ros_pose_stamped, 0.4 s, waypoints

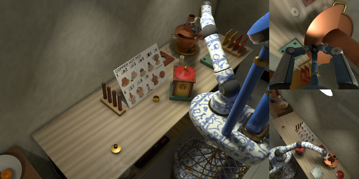R 567 -423 257, 22 -14 -97, 48 -84 23, 17, tips 0 -16 145, 15 10 145, -13 9 146. Base. Camera -229 1053 1339, 48 -48 -73, -71 -70 0
pose: {position: {x: 0.5670, y: -0.4230, z: 0.2572}, orientation: {x: 0.957, y: 0.262, z: 0.086, w: 0.096}}
gripper: {position: 0.0166}
thumb: {thumb_x: 0.0000, thumb_y: -0.0155, thumb_z: 0.1451}
index: {index_x: 0.0147, index_y: 0.0096, index_z: 0.1454}
middle: {middle_x: -0.0130, middle_y: 0.0092, middle_z: 0.1455}
base: {forward: 0.0000, left: 0.0000, turn_left: 0.000}

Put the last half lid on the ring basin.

pose: {position: {x: 0.5883, y: -0.4468, z: 0.2318}, orientation: {x: 0.961, y: 0.242, z: 0.089, w: 0.099}}
gripper: {position: 0.0143}
thumb: {thumb_x: 0.0010, thumb_y: 0.0082, thumb_z: 0.1311}
index: {index_x: -0.0164, index_y: -0.0067, index_z: 0.1233}
middle: {middle_x: 0.0178, middle_y: -0.0074, middle_z: 0.1215}
base: {forward: -0.0001, left: 0.0000, turn_left: 0.000}
